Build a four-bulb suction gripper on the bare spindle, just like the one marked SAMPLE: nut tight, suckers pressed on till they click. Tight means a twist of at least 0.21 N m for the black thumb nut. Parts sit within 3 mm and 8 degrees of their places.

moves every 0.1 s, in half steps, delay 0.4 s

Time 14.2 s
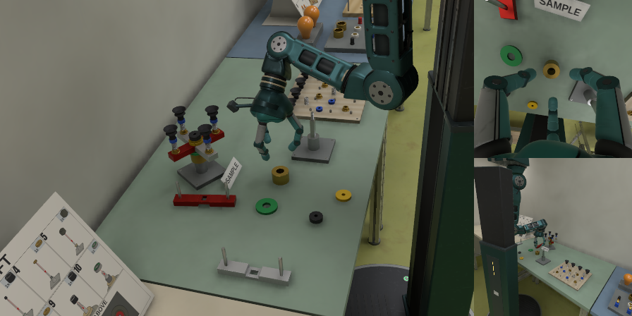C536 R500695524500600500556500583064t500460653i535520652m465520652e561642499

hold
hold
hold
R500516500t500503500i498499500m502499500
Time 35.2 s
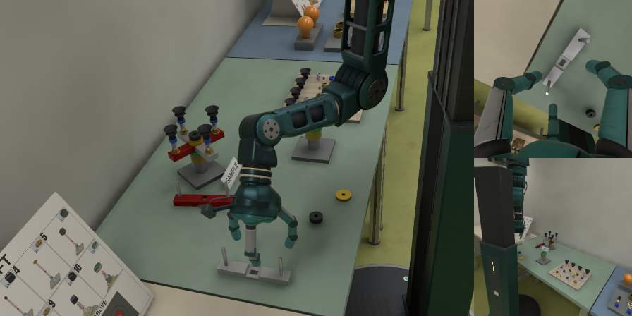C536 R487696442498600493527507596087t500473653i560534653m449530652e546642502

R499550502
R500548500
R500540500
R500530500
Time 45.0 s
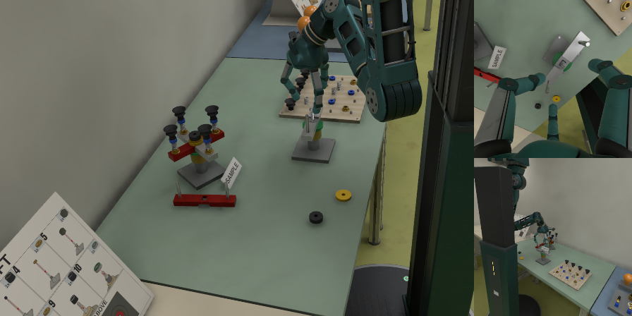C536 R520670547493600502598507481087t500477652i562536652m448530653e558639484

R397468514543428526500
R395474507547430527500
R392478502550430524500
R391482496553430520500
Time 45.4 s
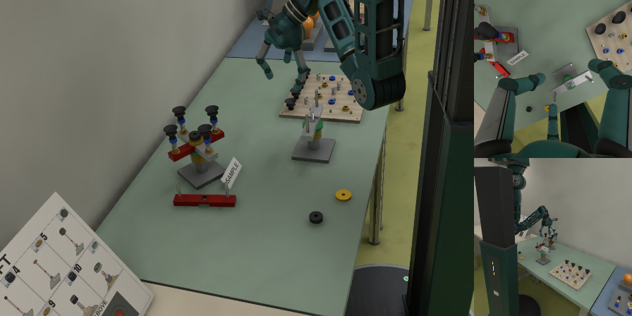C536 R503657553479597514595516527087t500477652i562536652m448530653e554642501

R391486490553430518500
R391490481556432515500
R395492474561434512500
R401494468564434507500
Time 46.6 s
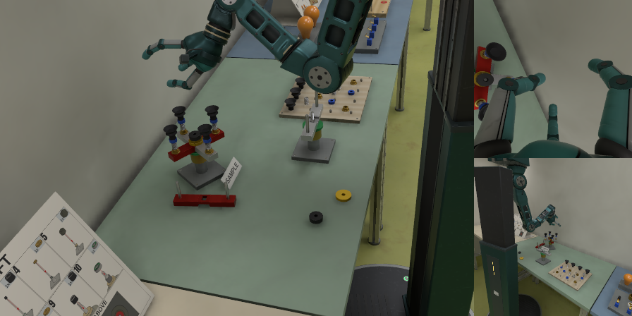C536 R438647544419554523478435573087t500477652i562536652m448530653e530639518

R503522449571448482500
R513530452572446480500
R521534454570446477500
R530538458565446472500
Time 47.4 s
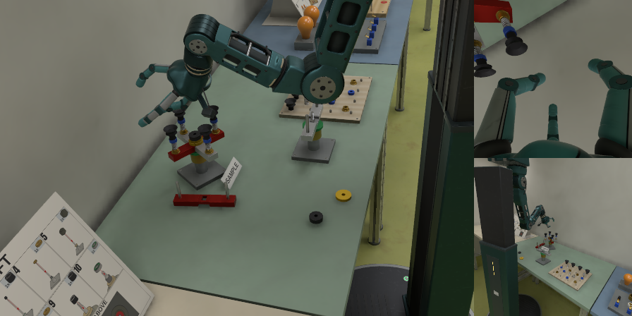C536 R432655522420558513443432453087t500477652i562536652m448530653e527639506

R524564479525454430500
R516564486515464421500
R511564490506472421500
R508570494501478440500
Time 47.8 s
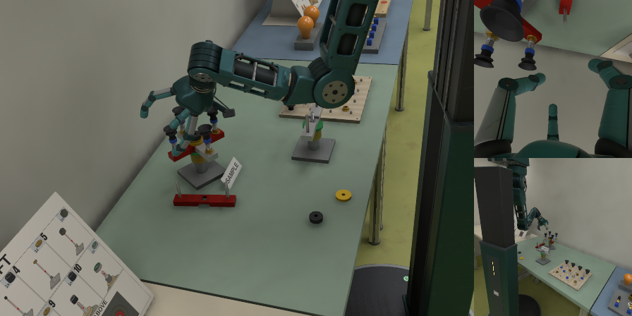C536 R440666514437577509458476413087t500477652i562536652m448530653e530639503

R508576494502484463500
R509566498500490484500
R506546500
R504524499
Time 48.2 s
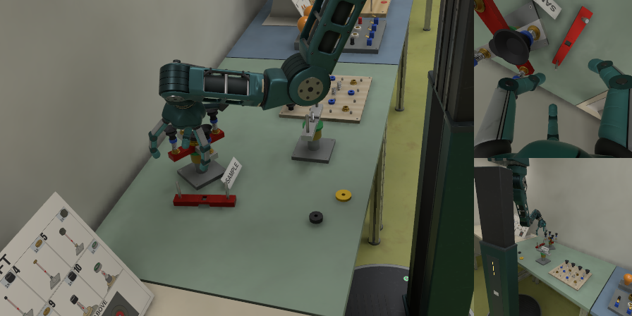C536 R445681510485599508480504402087t500477652i562536652m448530653e515634500

R500508500
R498502499
hold
R500502500
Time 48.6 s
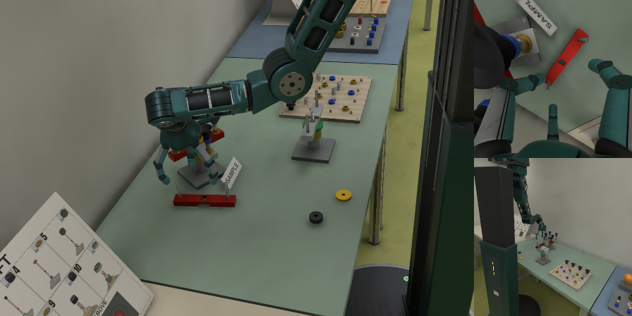C536 R447694510501600507489507401087t500477652i562536652m448530653e509630499

R500508500
R500516500
R500526500
R500538500
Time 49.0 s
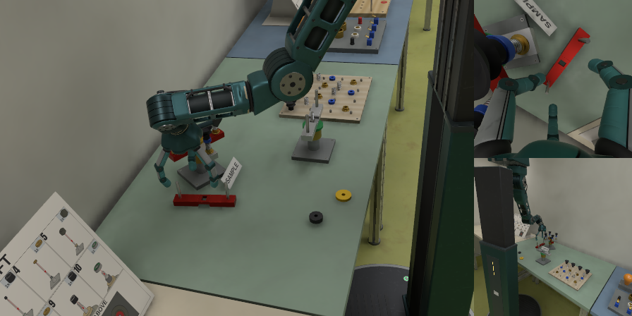C536 R447696510501600507489507401087t500477652i562536652m448530653e509631499

R498548499
R498550499
R500546500
R502540501
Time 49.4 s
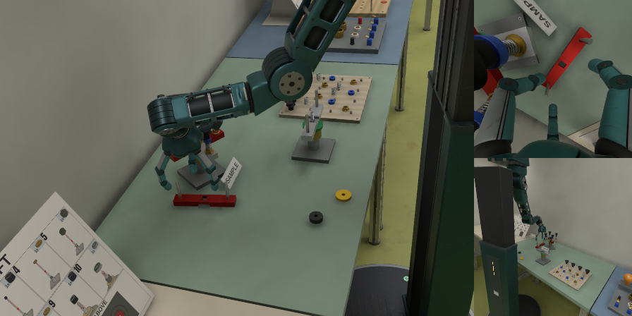C536 R447699510501600507489507401087t500477652i562536652m448530653e508630499

R500530500
R500520500
R498510499
hold
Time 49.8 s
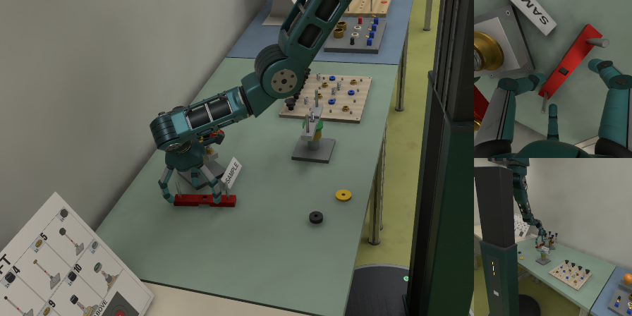C536 R447709510501600507489507401087t500477652i562536652m448530653e504628498

hold
hold
Rt500508502i490494501m510494500
hold
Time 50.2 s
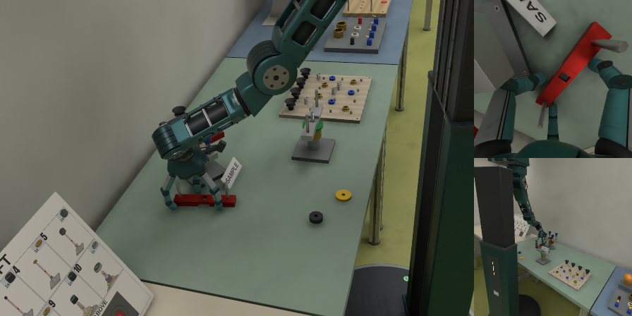C536 R447714510501600507489507401087t500477652i562536652m448530653e501625498

Rt500510500
Rt500509498i495497499
Rt500509498i496498499m504498500
Rt500514496i495497499m505497500
Rt500517494i493496499m507496500
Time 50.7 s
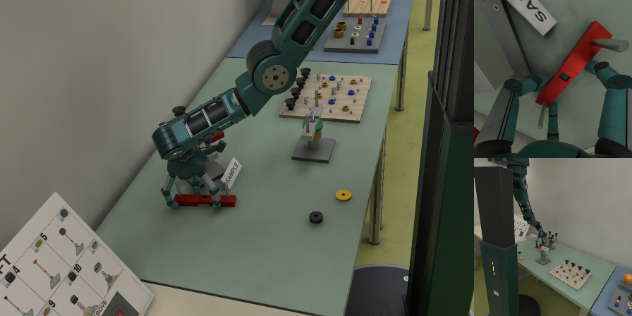C536 R447714510501600507489507401072t500482654i555532653m455526653e501625498

Rt500520491i492495499m508495499
Rt500522487i491495499m510494498
Ri489494500m511494498
Ri488493501m512493498
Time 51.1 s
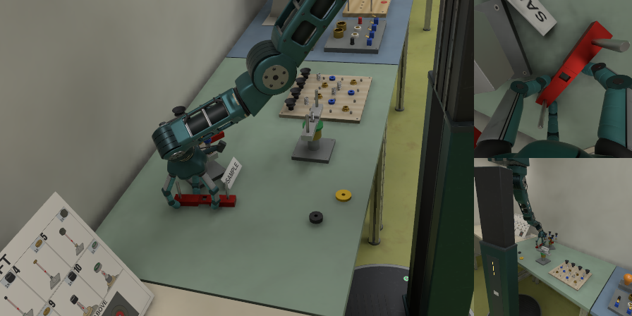C536 R447714510501600507489507401065t500487655i552530652m457525653e501625498

hold
R500496500
R500484500
R500468500
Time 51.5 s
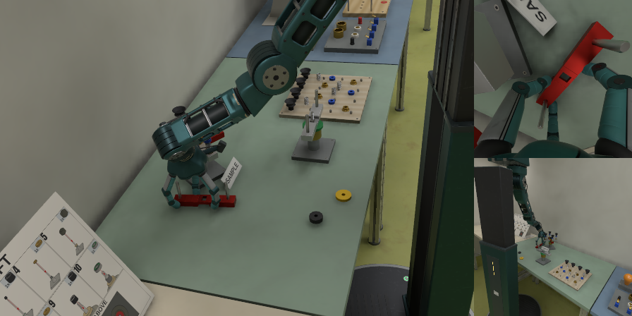C536 R447714510501600507489507401064t500489654i552530652m457525652e501625498

R501448498500496500500
R501428496500492500500
R502412492500486500500
R501402488498476499500
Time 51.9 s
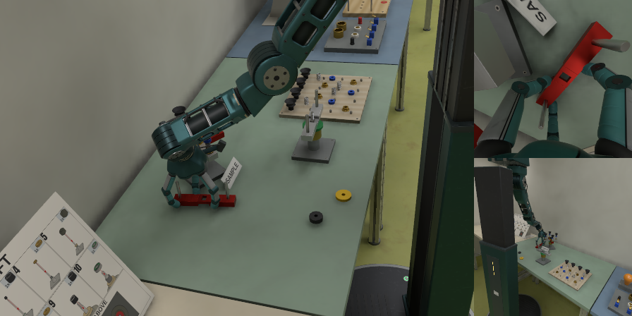C536 R446713510501600507489507401064t500488654i551530653m457525652e502626498

R500400484498466499500
R501400480498458499500
R502402476496450499500
R501404473497442497500
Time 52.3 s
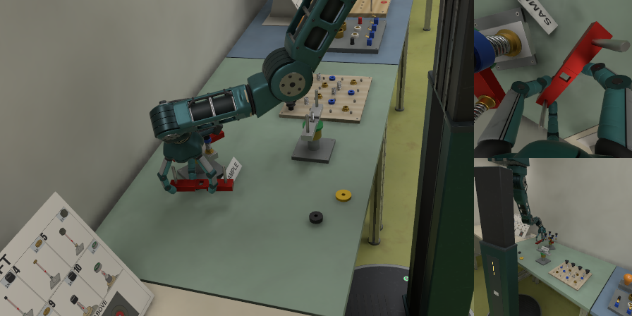C536 R447699509500600507495507400064t500488654i551530653m457525652e510631499

R501414471497438497500
R501426471497438497500
R503440474497444497500
R500454477496452499500
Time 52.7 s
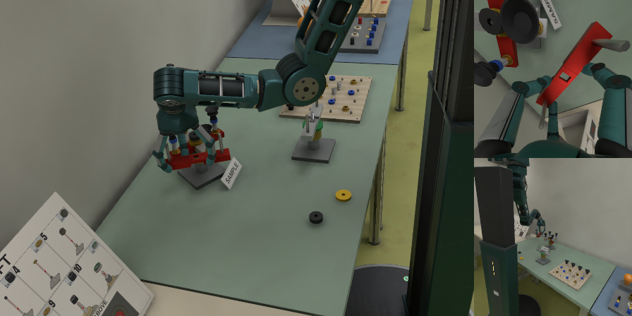C536 R447677504499600504525505403064t500488654i551530653m457525652e515634498

R501472482498466499500
R501484488499476498500
hold
hold
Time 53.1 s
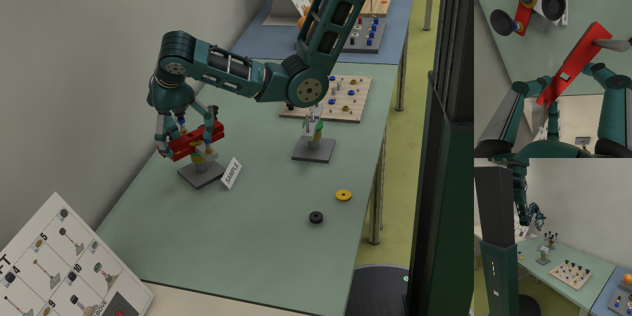C536 R447661498499600501564502423064t500488654i551530653m457525652e516634498

hold
R500500500500500500500 B498500497
B493500489
B486500478
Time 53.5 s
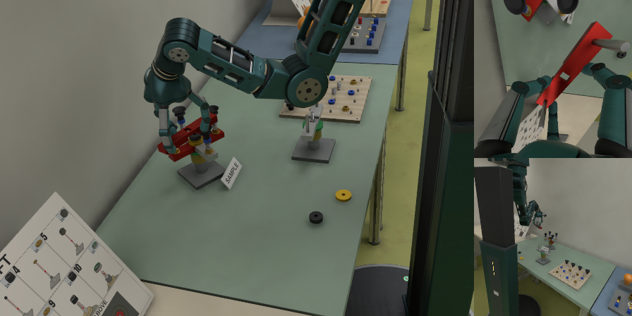C536 R447657495500600500578500437064t500488654i551530653m457525652e516634497

R506496502 B479501465
B472501454
R507496504 B465502445
B460502437
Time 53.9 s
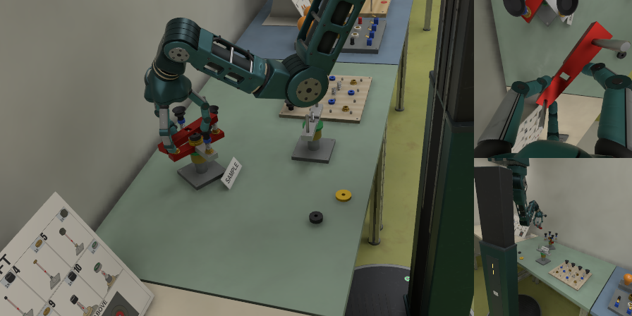C536 R448658497500600500577500436064t500488654i551530653m457525652e517634498

B456503430
B453503426
R500498500 B451503422
B450504421
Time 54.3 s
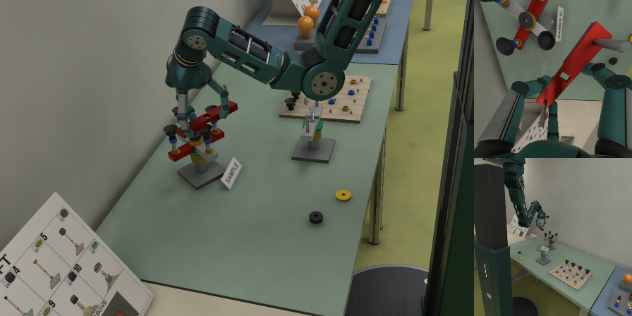C536 R459658511500600500568500427064t500488654i551530653m457525652e528634504

B450504420
B452504424
B455503430
B459503436
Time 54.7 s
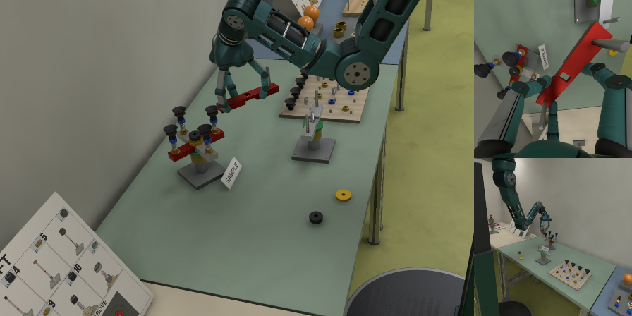C536 R483658532500600500550500414064t500488654i551530653m457525652e548634510

B464502443
R496500499 B470502452
B476501463
B483501474
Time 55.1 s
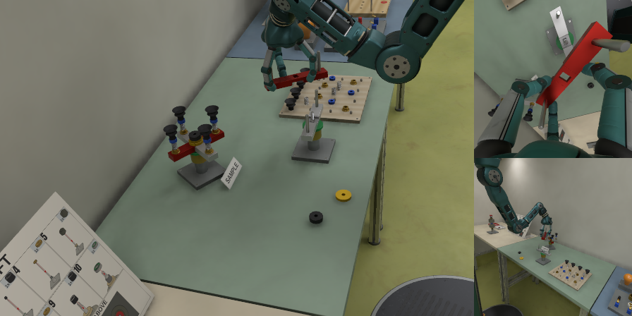C536 R512657548500600500529500404064t500488654i551530653m457525652e570634512

R496500499 B490501485
hold
hold
hold
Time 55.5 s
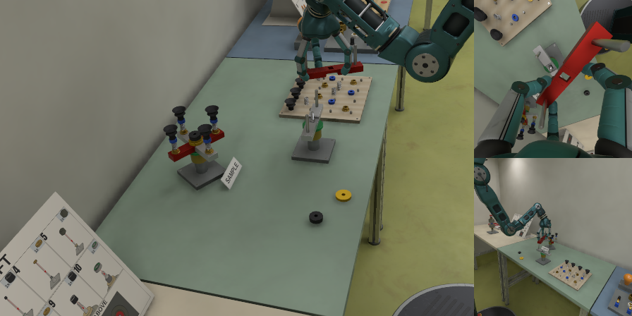C536 R533657554500600500515500401064t500488654i551530653m457525652e584634510

hold
hold
hold
hold
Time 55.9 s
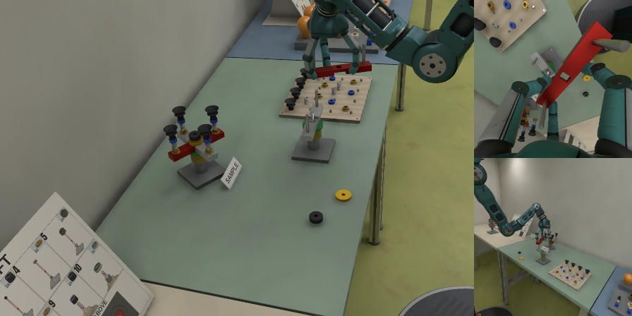C536 R536657554500600500512500401064t500488654i551530653m457525652e587634509

hold
hold
R485500500502510501500 B500500500
R469506498504522499500
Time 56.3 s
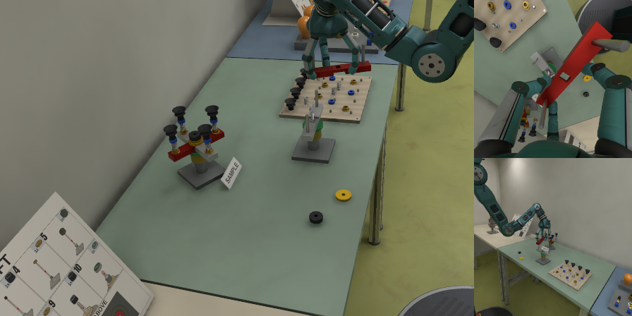C536 R536657555500600500512500401064t500488654i551530653m457525652e587634509

R449524497506534500500
R436544498506544500500
R440562501506542500500
R452568500506532500500
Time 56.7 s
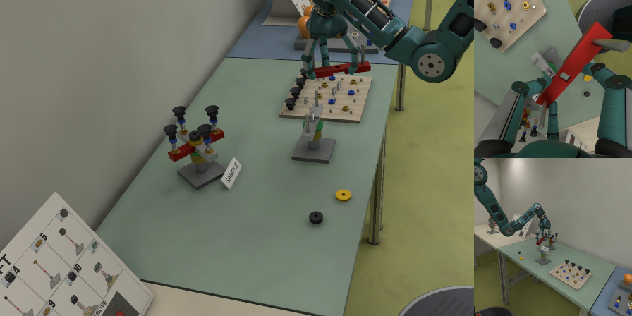C536 R535658555500600501509501400064t500488654i551530653m457525652e586634509

R473558499504518499500
R492540500
R500520500
hold
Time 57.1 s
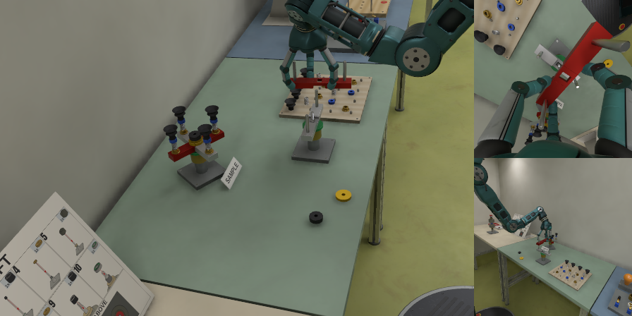C536 R523667555501600505481505402064t500488654i551530653m457525652e577629509

hold
R499510498498500501500
R499522498
R501528498498502499500
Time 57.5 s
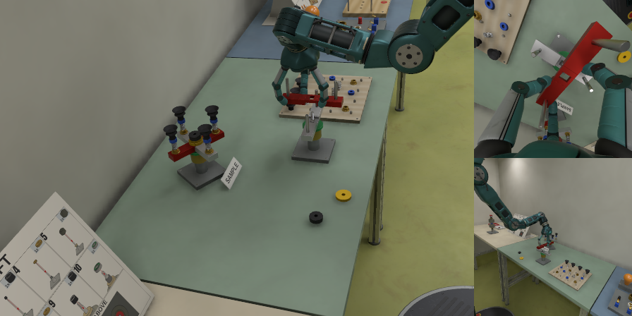C536 R520676555502600507473507404064t500488654i551530653m457525652e574627509

R500528500
R500528500
R500530500
R500532500
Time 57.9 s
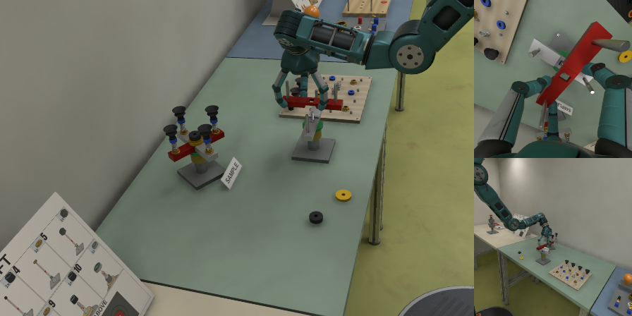C536 R519679555502600506473506404064t500488654i551530653m457525652e574628509

R500530500
R500522500
R500512500
R500508500
